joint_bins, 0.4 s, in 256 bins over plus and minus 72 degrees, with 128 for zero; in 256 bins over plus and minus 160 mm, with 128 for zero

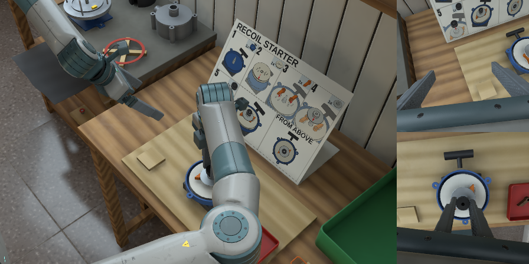R joints 94 15 -92 84 -86 89 71, 646 -14 109, -1 0 -100, -4 -100 0, 29. L joints 124 48 -123 135 -118 67 93, 584 228 185, 59 -1 -81, -2 -100 0, 128. Torso joints 632. Base. Camera 265 -604 1089, 32 56 -76, 87 -50 0

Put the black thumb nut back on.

131 128 125 128 131 125 210 42 129 128 128 128 130 128 127 255 123 128 128 128
